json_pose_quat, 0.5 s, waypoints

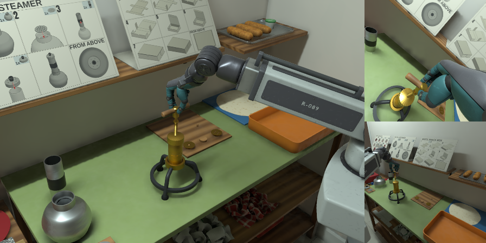R 633 138 1115, 2 1 -100, 97 -23 2, 14, tips 15 32 122, 23 62 122, 7 61 122, -8 28 65, -17 31 57. Base. Camera 21 998 1709, 48 -71 -52, -82 -58 3
{"arm": {"position": [0.633, 0.138, 1.115], "rotation": [0.001, 0.784, 0.620, 0.012], "gripper": 0.014, "thumb": [0.015, 0.032, 0.122], "index": [0.023, 0.062, 0.122], "middle": [0.007, 0.061, 0.122], "ring": [-0.008, 0.028, 0.065], "little": [-0.017, 0.031, 0.057]}, "base": [0.000, 0.000, 0.000]}

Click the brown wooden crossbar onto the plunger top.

{"arm": {"position": [0.631, 0.137, 1.099], "rotation": [0.001, 0.783, 0.621, 0.015], "gripper": 0.000, "thumb": [0.017, 0.050, 0.115], "index": [0.022, 0.052, 0.120], "middle": [0.006, 0.051, 0.119]}}
